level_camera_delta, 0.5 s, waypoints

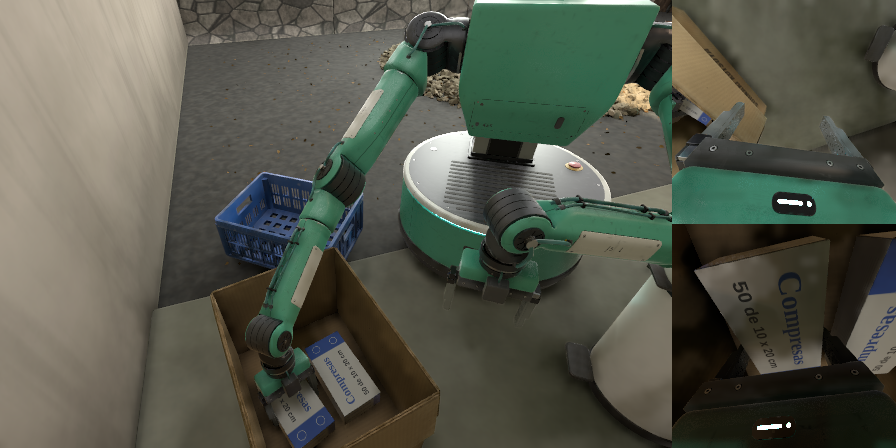R -123 814 347, 15 96 -22, 80 1 60, 95. L 243 535 386, 0 100 0, 94 0 -34, 110. Camera 857, -2 64 77, 100 4 0

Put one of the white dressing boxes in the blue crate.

R500488500500500500498 L500500500500500500500
